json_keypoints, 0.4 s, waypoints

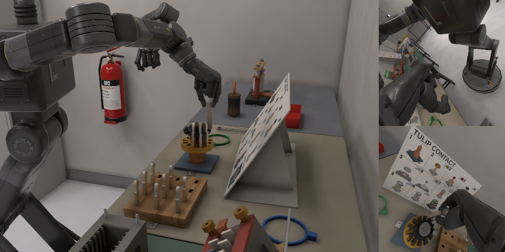R 559 -101 1111, 3 -1 -100, 96 -28 3, 4, tips 15 33 124, 17 60 126, 7 45 63, -10 43 56, -22 41 51. L 339 171 1152, 0 0 -100, 51 86 0, 30, tips 16 -16 107, 16 -78 108, 6 -43 74, -10 -40 66, -21 -39 59. Base. Camera 554 -1136 1430, -5 93 -36, 100 5 -1
{"right": {"points": [556.4, -99.5, 1230.8, 548.0, -97.2, 1110.6, 571.0, -104.0, 1111.2], "thumb": [15.5, 33.5, 124.1], "index": [16.9, 59.8, 125.6], "middle": [6.6, 45.0, 63.0], "ring": [-10.1, 42.7, 56.1], "little": [-21.7, 41.3, 51.3]}, "left": {"points": [338.5, 171.3, 1271.7, 351.2, 192.4, 1151.7, 325.8, 149.9, 1151.7], "thumb": [16.2, -16.3, 106.9], "index": [16.5, -78.1, 107.8], "middle": [6.1, -43.5, 74.0], "ring": [-9.7, -40.3, 66.1], "little": [-21.4, -38.9, 59.4]}, "base": [0.0, 0.0, 0.000]}

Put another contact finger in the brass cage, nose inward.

{"right": {"points": [556.2, -98.1, 1226.9, 549.7, -96.4, 1106.7, 568.8, -102.1, 1107.2], "thumb": [19.4, 49.5, 119.1], "index": [18.9, 42.9, 119.4], "middle": [6.6, 45.0, 62.9], "ring": [-10.6, 42.3, 56.5], "little": [-21.0, 40.5, 52.1]}, "left": {"points": [338.5, 171.3, 1271.7, 351.1, 192.5, 1151.7, 325.7, 149.9, 1151.8], "thumb": [16.2, -16.1, 106.9], "index": [16.5, -78.2, 107.8], "middle": [6.1, -43.4, 73.2], "ring": [-9.7, -40.3, 66.2], "little": [-21.5, -38.9, 59.8]}, "base": [0.1, 0.0, 0.000]}
